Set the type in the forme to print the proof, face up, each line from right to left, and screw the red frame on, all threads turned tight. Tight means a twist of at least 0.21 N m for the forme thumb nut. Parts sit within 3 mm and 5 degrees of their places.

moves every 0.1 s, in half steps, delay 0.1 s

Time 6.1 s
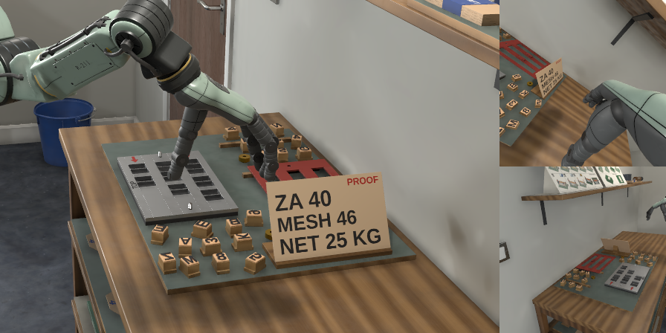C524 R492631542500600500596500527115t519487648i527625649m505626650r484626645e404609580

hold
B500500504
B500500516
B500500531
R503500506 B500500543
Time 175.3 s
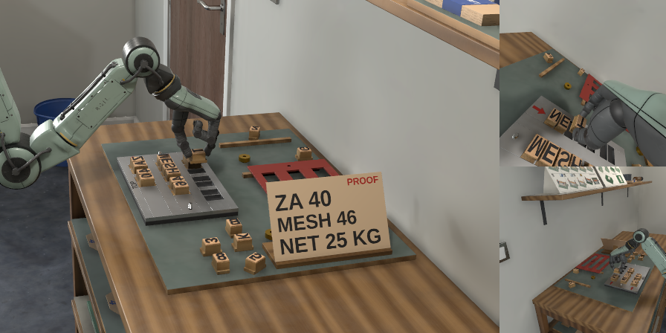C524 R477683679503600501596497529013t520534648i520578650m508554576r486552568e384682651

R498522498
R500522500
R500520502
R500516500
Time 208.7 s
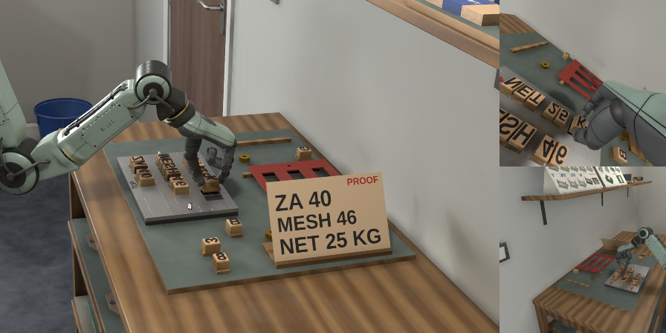C524 R486688653503600501596497529013t520534648i521577649m508554576r487552567e387681643

R500512500i502485496
R500510500
R500506500
hold
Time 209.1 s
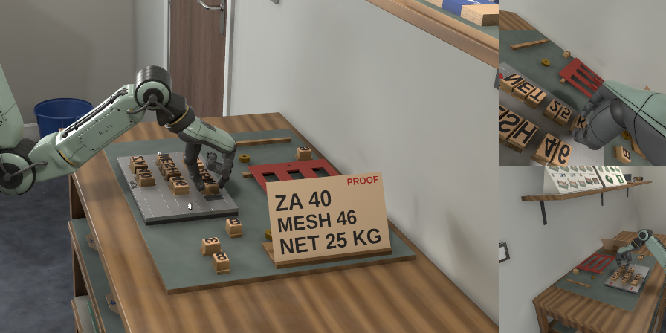C524 R486690653503600501596497529013t520534648i521577650m508554576r487552567e386681643

Rt501514496i502486496
hold
Rt501510497i502490497
R500502500t500503499i500497499
Rt501500500i500501500
Rt500499500
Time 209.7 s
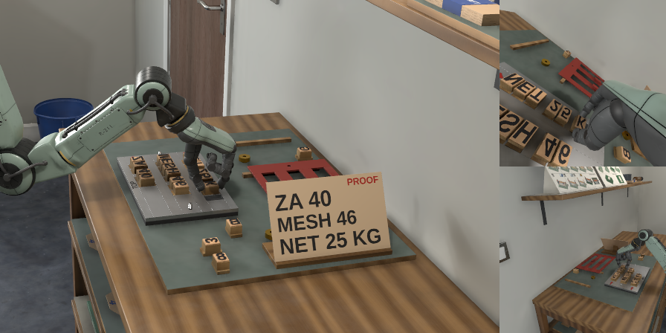C524 R486691653503600501596497529014t520533648i521577650m508554576r487552567e386681643

Ri500501500
Rt500499500
R500498500t500497500i499503500
R500496500t500493500i499507500m500499504r500498504
R500494500t500494500m500499507r500497507
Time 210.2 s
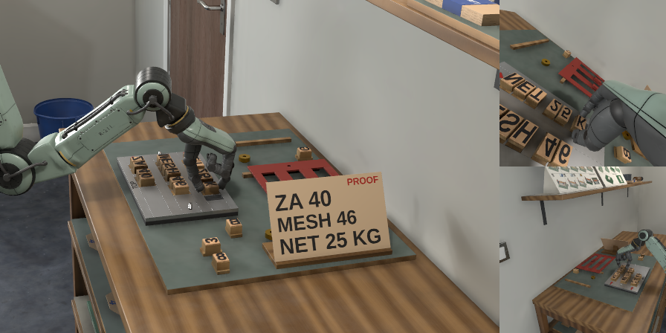C524 R486691653503600501596497529017t520531648i520580650m508554576r487552567e386681643

R500484502m500500507r500497509
R502472502498500500500i500502500m499500507r500499507
R507464509496494499500m499500507r500500505
R517464522496486499500m500499504r500500503
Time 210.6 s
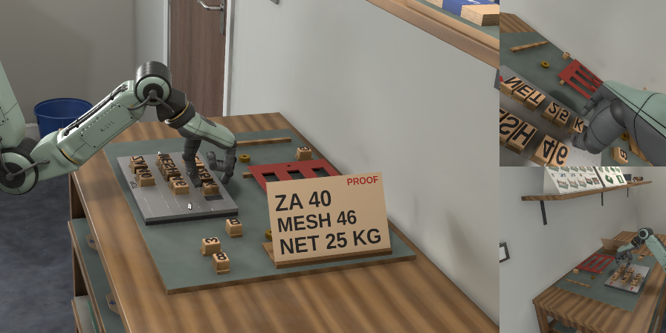C524 R486687653503600501596497529026t520525648i520587650m508553584r487548576e388681643

R534478544492472497500m500500503
R549494562487458494500r500500501
R563502578486448490500
R571506587486440486500
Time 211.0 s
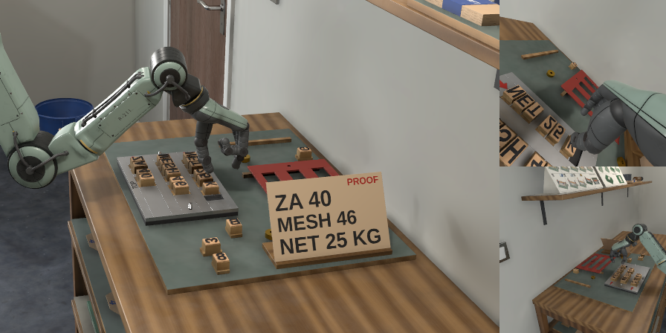C524 R494682662506600495587497548026t520525648i520588650m508552589r487548579e397677645

R573506591486438484500m500500501
R573506591487438482500
R573506591491436479500
R571508589493436479500
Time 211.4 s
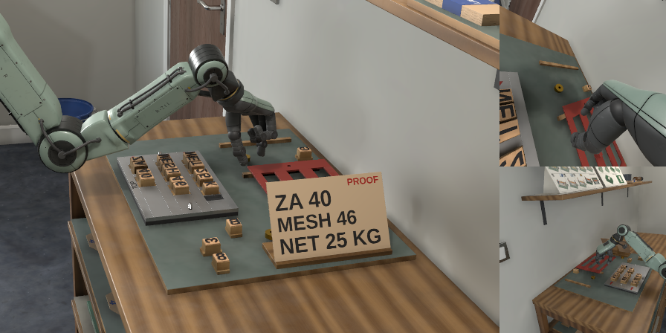C524 R510683681520597489556497583026t520525648i520588650m508552589r487549579e411670651

R568508581497440478500
R563506574499446480500
R555506565500452482500
R550504558502456484500
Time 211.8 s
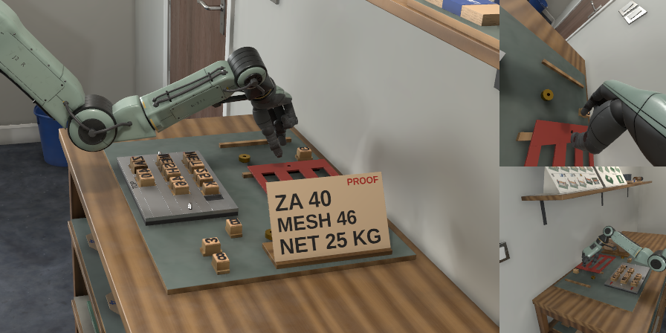C524 R526685700537593498514497599026t520525648i520588650m508552590r487549579e425659656

R546506552504460485500
R541508545504466487500
R531510534503474490500
R519512520503484492500
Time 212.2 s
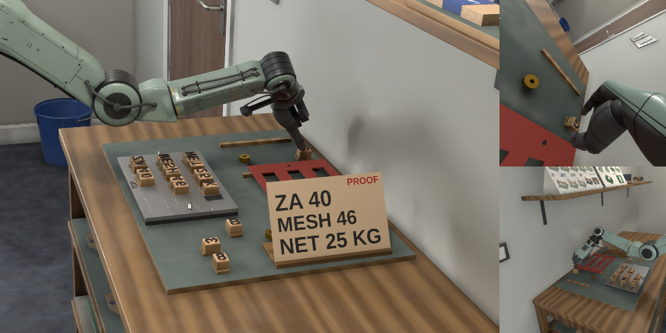C524 R537686712545588512483496598026t520525648i520588650m508552590r487549579e437646660

R507512507501492496500
R502508502
hold
hold
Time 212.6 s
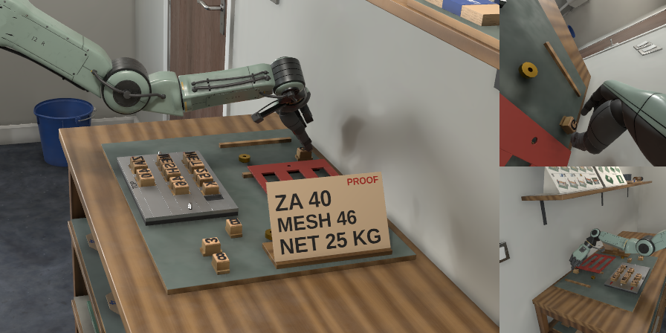C524 R539688715547587516475496597026t520525648i520588650m508552590r487549579e440641661

hold
hold
R502512498500502500500t500501500i500498500
R501524496500506500500t500505500i500495500
R499526496t500508500i501492500
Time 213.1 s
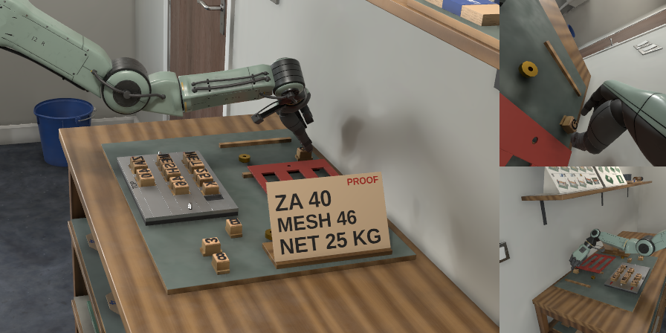C524 R540689715547587516476496597026t520525648i520587650m508552590r487549579e440641661

R500518500t500510500i501490500
R500510500t500506500i500496500
R500504500t500505499i500493498m500500499r500500499
Rt500498500i500499500m500501500r500500501
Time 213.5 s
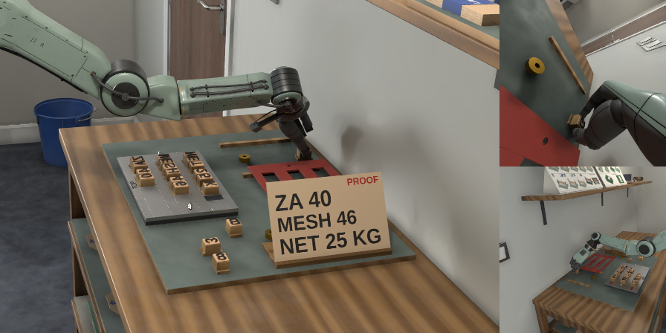C524 R540694715548587515477496597012t520535648i521578650m508552590r487549579e439642661

Rt499500501i500497501
Rt501508498i501493498m500500499r500500499
Rt502523494i504479493m500500496r500500496
R500498500t503528490i505474489
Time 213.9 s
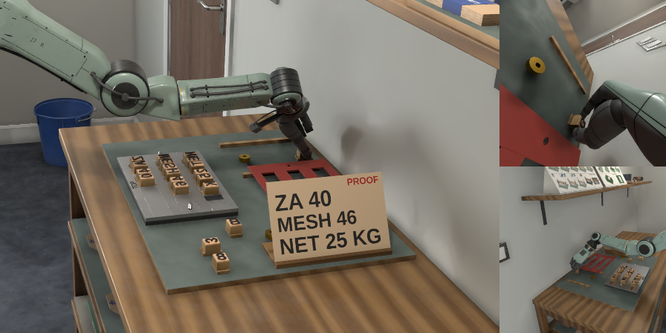C524 R540694715548587515477496597010t520535648i521575650m508553589r487549580e439642661

R500486500t502526491i504476491m500500496r500500496
R498474500500502500500t503524492m500500496r500500497
R491472495500512500500t503523492m500500496r500500497
R482478490500522500500t503522493i503478492m500500496r500501497
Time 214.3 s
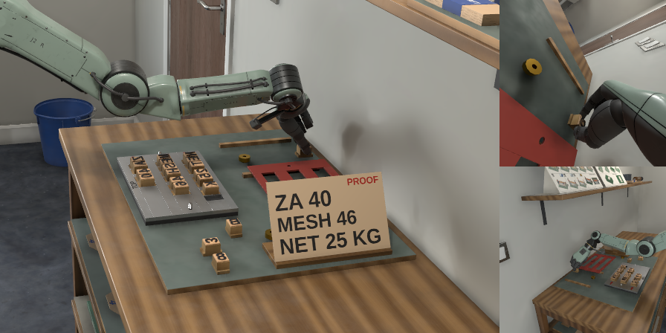C524 R540691715548587515478496597007t519538648i522574649m508553584r487549574e439643661

R474486487500532500500t503521493i502479493m500500496r500501497
R470494486500538500500t503520494i502480493r500501497
R468500486500542500500t503518495i503482494m500500497r500501497
R463500481500550500500t503517495i503483494m500501497r500501497
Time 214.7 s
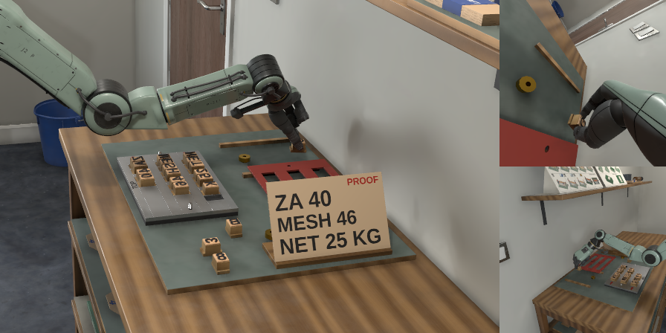C524 R535688711550587503501496600007t519538648i521575650m508553579r487550571e428655661

R457500478500558500500t503516495i503484495r500501498
R452500476498562500500t502515495i502485495r500501499
R452500474498566498500t502515496
R454500474498568498500
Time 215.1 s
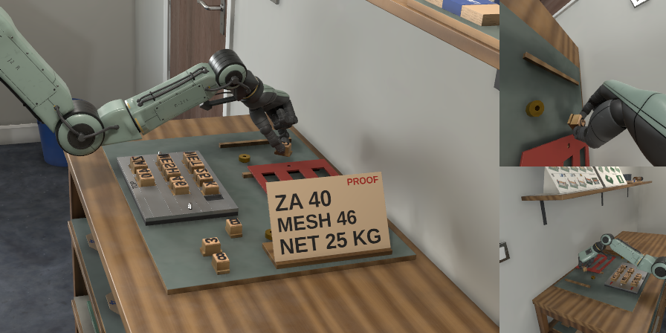C524 R525688706546587483542496591008t520537648i522575650m508554576r487551568e413667662

R454500472498568500500t502516496i502484495
R454500472498568500500t502517495
R453500470498570500500
R455500470498570500500
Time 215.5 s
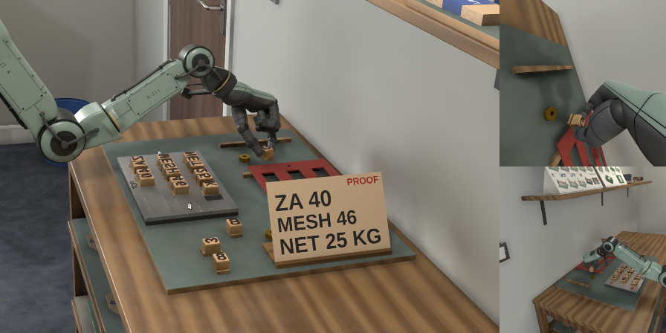C524 R514687698532587463581495559008t520537648i521575650m508554576r487551568e403672666

R455502470498570500500t502515495i502485495
R455502470496570503500
R456500472496568503500
R462508475498558502500
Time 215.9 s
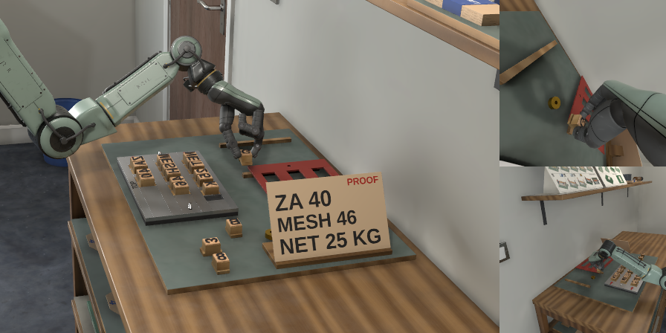C524 R503688691509587452599495510008t520537648i521575650m508554576r487551568e401672671

R471520480498544502500t502517495i503483494
R482526486498528502500t502518495
R493526495498512502500i503482494
R498520498498504502500
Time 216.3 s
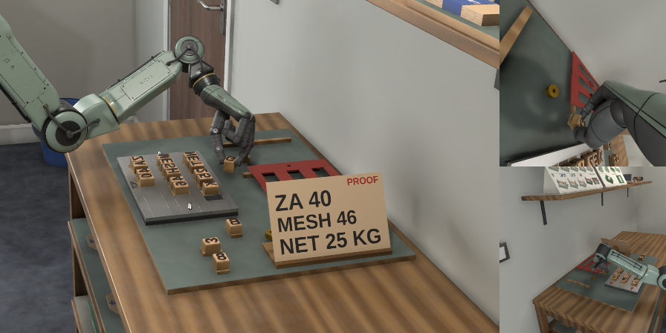C524 R496691687492587451597495476008t520537648i521574649m508554576r487551568e402670674

R500510500
hold
hold
Ri502484495
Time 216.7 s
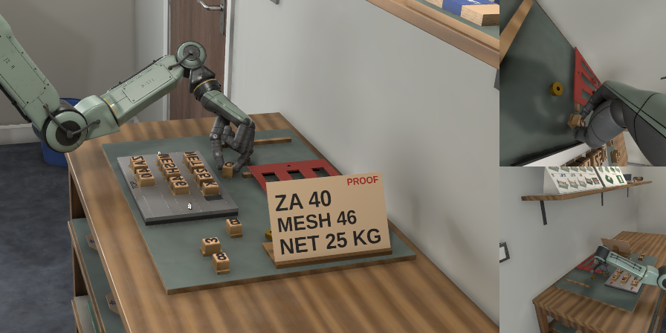C524 R496694686491587451596495474008t520537648i521574649m508554576r487551568e402670674

hold
hold
R500502500t502512497i502488497
Rt500503499i500496499
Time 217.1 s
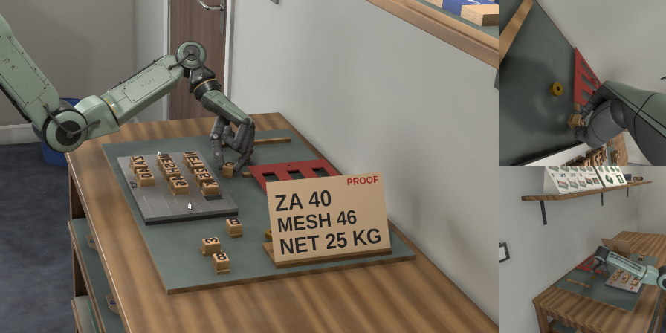C524 R496694686491587451596496474008t520538648i521575650m508554576r487551568e402670674

Rt500499500i500500499
Ri500500499
R500498500t500499500i500501500
hold
